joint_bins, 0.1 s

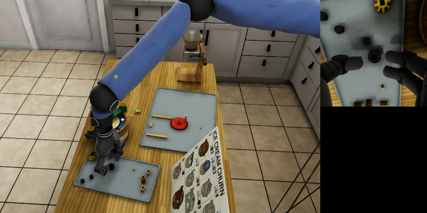R joints 95 6 -125 70 -58 16 -102, 895 16 38, 0 1 -100, -19 -98 0, 35, tips 0 -29 159, 15 28 160, -15 28 160. Torso joints 882. Base. Camera 581 627 947, 14 -73 -67, -98 -20 1

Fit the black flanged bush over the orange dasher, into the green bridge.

127 128 128 127 129 128 128 58 128 128 128 128 128 128 128 128 128 128 128 128 128
